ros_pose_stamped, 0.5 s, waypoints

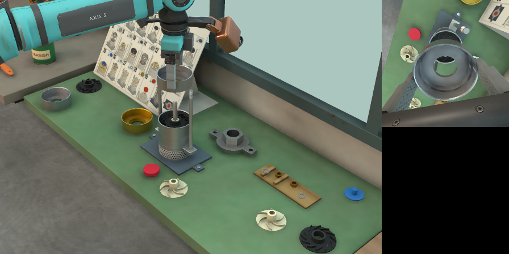R 830 -177 1050, 0 0 -100, 72 69 0, 90. Camera 85 -1229 1779, 50 66 -57, 80 -60 0
pose: {position: {x: 0.8297, y: -0.1767, z: 1.0496}, orientation: {x: -0.393, y: -0.920, z: -0.001, w: 0.003}}
gripper: {position: 0.0904}

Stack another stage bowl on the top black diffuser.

pose: {position: {x: 0.8294, y: -0.1770, z: 1.0104}, orientation: {x: -0.393, y: -0.920, z: -0.001, w: 0.000}}
gripper: {position: 0.0818}
